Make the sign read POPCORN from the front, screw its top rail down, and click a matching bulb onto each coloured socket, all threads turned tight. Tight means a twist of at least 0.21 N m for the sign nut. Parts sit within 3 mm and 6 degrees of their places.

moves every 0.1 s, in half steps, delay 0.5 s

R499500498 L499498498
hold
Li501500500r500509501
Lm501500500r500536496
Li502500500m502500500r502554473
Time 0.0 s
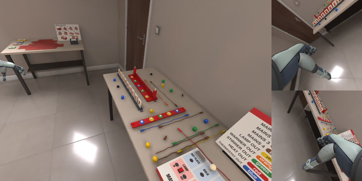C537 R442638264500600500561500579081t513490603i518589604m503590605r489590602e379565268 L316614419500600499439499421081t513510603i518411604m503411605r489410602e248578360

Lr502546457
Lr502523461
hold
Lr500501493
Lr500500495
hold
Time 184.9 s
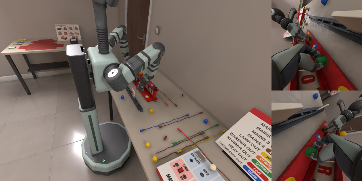C537 R527672483526596513460499592016t511521604i520547603m507552605r491536547e537561432 L509672523526596509459502591017t510479604i520450605m505448604r492464547e474560546

R506498500t507528491i498493498m497487495 L500500504t506472490i498508497m500511496
R504494500t506525492i498493498m498488495 L501496502t506475492i498508497m500510496
R504494500t505522493m500488495 L500494500t505477493i498508497
Rt504521494i498493498 Lt504479494m500510496
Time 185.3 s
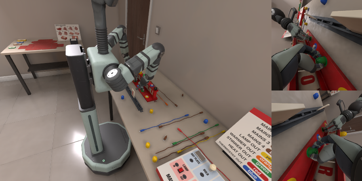C537 R527672483527596513460499592016t509521604i520547603m507552604r491536547e537562432 L509672523526596509459502591017t509480604i520452604m505449604r492464547e474561546

Rt503520494m499489495 L500496500t503480494m499510496
Rt503519494i498493497 Li498508497m499509496
Rt502519494m499489496 Lt502481494
Rt502514496i498495498m500492497 L500498500t502486496i499506498m500507497
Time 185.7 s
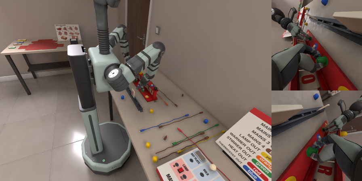C537 R527671482525596511459500591016t510523604i520549604m505554605r491536547e536560431 L509671524524597509459502591017t510478604i520450605m505448605r492464547e473559545

R504500500t500505499i500498500m500497499 L500500500t501495499i500502499m500503499
R503502501t500499500i500500501m500500499 L500502500t500501500i501500500m501500500
Ri500501500m500501500 L499504498i499500500
Rt500499500 Lt500501500i500499500m500499500
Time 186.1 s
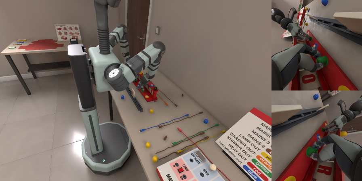C537 R527671482525596511459500591016t510523604i520549605m505554605r491536547e536559431 L509671524524597509460502591017t511478604i520449605m505447605r492464547e473558545

R504502500i500502500m500501500 Lt500501500
R502498499t500498500i500504500m500503500 L500500500t500503500i500497500m499497500
R497478497t501495499i500510500m500506499r500499502 L497486497t501506500i500491500m500492500r500501502
R490454491501504502500t502491500i500515500m500509500r501498505 L493470494t501508500i500486500m500488499r500501504
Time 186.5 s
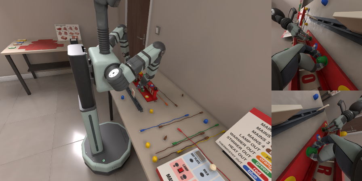C537 R527671482525596511459500591019t510520604i521550605m506555606r491536547e536560431 L509671524524597509460502591020t511480604i521448605m506446605r492464547e473559545

R484432476501512502500t502491500i499515500m500511500r501498507 L495460489500502500500t502509500i499485500m500488500r500500505
R487420460503518501500t501490500i499513500m500511500 L499458481t501509500i499488500m500489500r500501505
R511420448503524503500t501494500r500500504 L507462465500504500500t501506500i499494500r500501505
R539428438502530506500 L515468448500506500500
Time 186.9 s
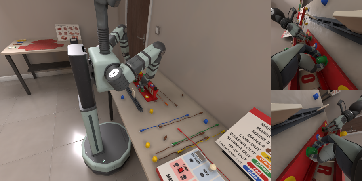C537 R527670483526596511459500591025t510518604i521554605m506558605r491536547e536558431 L509671524524597509459502591026t511482604i521444605m505443605r492464547e473558545

R562438435502532506500 L523474436500508500500m500499500
R574448434502534506500r500500501 L524478427500510500500
R581460436502536506500 L522484424502510499500
R587468438502536506500 L522488424502510499500
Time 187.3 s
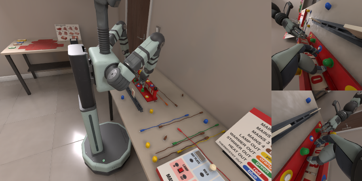C537 R526654475525596510471498596050t512508604i520571605m506570605r492534554e530543422 L509662520524597508461502592051t512492604i520429605m505429605r492466553e471550541

R587474440502538506500 L524490423500510500500
R586480442502538506500 L525494425500512500500
R587484444504538505500 L523496425500512500500
R586488447504538505500 L523496425499512498500
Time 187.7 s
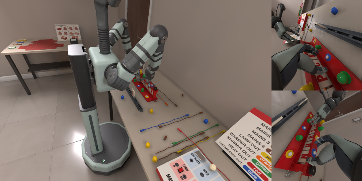C537 R541643462523597505497495600052t513507604i520572605m506571605r492534555e529534404 L514658505525597507467501594053t512494604i520429605m505428605r492466555e477546533

R584492447502538504500 L524498423499512498500
R585494449502538504500 L525498425500512500500
R585498449502538506500 L523500425500512500500
R583502450502538506500 L521500426499512498500
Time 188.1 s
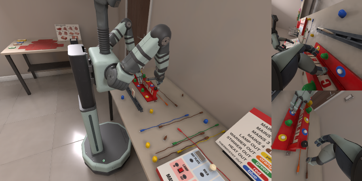C537 R560638449519598502525493597052t513507604i520572605m506571605r492534555e530532391 L520656489525597505475501597053t512494604i520429605m505428605r492466555e485544523

R584504452504538505500 L523502425499512498500
R586508451504538505500 L523502425499512498500
R586510451502536506500 L523504425500512500500
R586514451502538506500 L523506425500512500500
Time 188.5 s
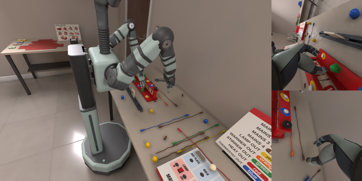C537 R579638438515599498552493585052t513507604i520572605m506571605r492534555e532534386 L525656472525597503484501599053t512494604i520429605m505428605r492466555e493545512

R588520450503538503500 L521506426499510498500
R588524450503538503500 L521506426499510498500e522526469
R588528450502538506500 L522508428500510500500e525536487
R588534450502536506500 L522510428500510500500e526542495
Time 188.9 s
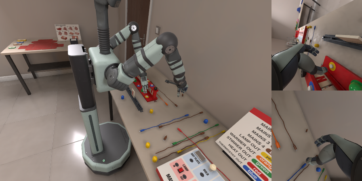C537 R598640427510599497574494567052t513507604i520572605m506571605r492534555e537539384 L531657455526597500494501600053t512494604i520429605m505428605r492466555e498547501

R586542451502534504500 L522512428499510498500e527550491
R581550451503534503500 L522516428499510498500e526554489
R576558453503532503500 L519518436501508497500e526558489
R571562457501528502500 L514520446502506499500e523558493
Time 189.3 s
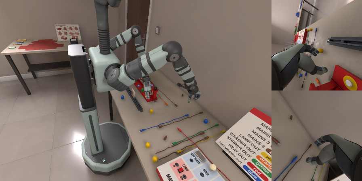C537 R617645415505600497590497543052t513507604i520572605m506571605r492534555e545549385 L536659439526597498502501600053t512494604i520429605m505428605r492466555e503552494

R553560467501522502500 L509522466500504500500e518554497
R534550477502516499500 L504522483e512544504
R515526489 L500512494499502498500
hold
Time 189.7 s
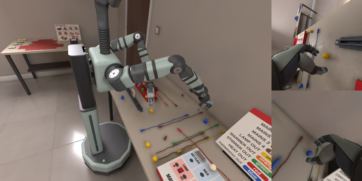C537 R636657404501600498598500519052t513507604i520572605m506571605r492534555e553567388 L541662424526596497509501600053t512494604i520429605m505428605r492466555e509563492

R496494502 L496498502
hold
hold
hold
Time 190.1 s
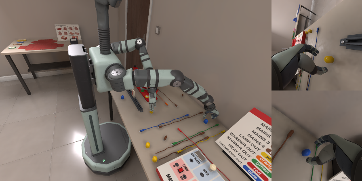C537 R644668398499600499600501507052t513507604i520572605m506571605r492534555e557584390 L543667418526596496511501599053t512494604i520429605m505428605r492466555e511572492

hold
L497500503
hold
hold
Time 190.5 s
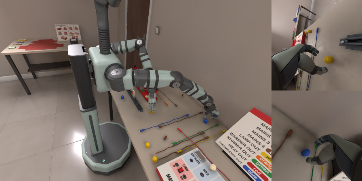C537 R645668398500600499600500507052t513507604i520572605m506571605r492534555e557584390 L543667418527596496511501599053t512494604i520429605m505428605r492466555e511572491

hold
R494504502t500504500i500496500m500496500 L496506500t500496500i500504500m500504500
R493512503t500506500i500494500m500495500 L494514500t500494500i500505500m500505500e505524511
R491522504 L494522500i500505500m500505500e506534515
R493528505t500505500i500495500m500495500 L494526502498500501500t500495500i500505500m500505500e506532508
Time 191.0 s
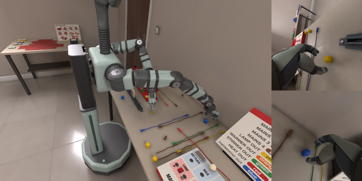C537 R645668399500600499600500507052t513507604i520572605m506571605r492534555e557584390 L543667419527596496511501599053t512494604i520429605m505428605r492466555e511572492

R496526502500502500500t500504500i500496500m500495500 L496526502t500496500i500505500m500505500e504526500
R496518500t500504500i500496500m500495500 L497520499t500496500i500505500m500505500e504524498
R496508500t500504500i500496500m500495500 L497510499t500496500i500504500m500505500e502514499
Rt500504500i500496500m500495500 Lt500496500i500504500m500505500
Rt500504500i500496500m500495500 Lt500496500i500504500m500505500
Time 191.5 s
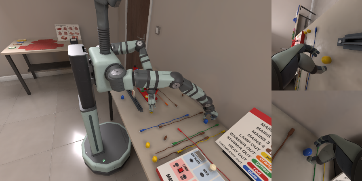C537 R644671399500600499600500507042t513512604i520566605m506567605r492534555e557587390 L542671418527596496511501599043t513489604i520433605m505433605r492466555e512577493

Rt500504500i500496500m500495500 Lt500496500i500504500m500505500
Rt500504500i500496500m500495500 Lt500496500i500504500m500505500
Rt500504500i500496500m500495500 Lt500496500i500504500m500505500
Rt500504500i500496500m500495500 Lt500496500i500504500m500505500
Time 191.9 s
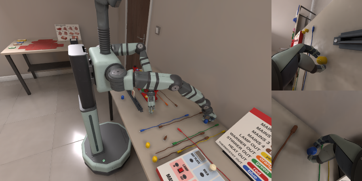C537 R644675399500600499600500506033t513516604i520562605m506561605r492534555e557590391 L542675418526596495511502599033t513484604i520439605m505439605r492466555e513580493

R496494500t500499500i500496500m500499500 L499494503t500501500i500504500m500501500
R496482500500498500500i500496501 L499478509500498500500t500501500i500504500
R494468502i500496500 L500458520500496500500t500497500i500500499m500502499
R490456513500496500500i500495500 L503438538500494500500t501489498i500502499m500505498
